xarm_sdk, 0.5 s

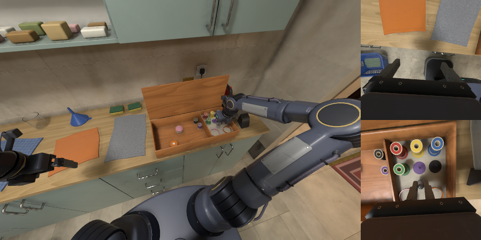R 441 -394 81, 26 0 -97, -1 -100 0, 17. L 314 361 221, 26 0 -97, 0 -100 0, 110. Base. Head -16 49. Camera 46 -22 658, 63 -19 -75, -28 -96 0
right.set_servo_cartesian([441.3, -393.5, 81.5, -179.9, -14.8, -0.8])
right.set_gripper_position(128)
left.set_servo_cartesian([314.4, 361.5, 221.1, 179.8, -14.8, 0.2])
left.set_gripper_position(850)
base.move(0.0, 0.0, 0.0)
head.move(-16.4, 48.6)

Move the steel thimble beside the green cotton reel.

right.set_servo_cartesian([441.0, -393.4, 68.5, -180.0, -14.7, -0.8])
right.set_gripper_position(107)
left.set_servo_cartesian([314.5, 361.3, 221.2, 179.8, -14.8, 0.2])
base.move(0.1, -0.1, 0.0)
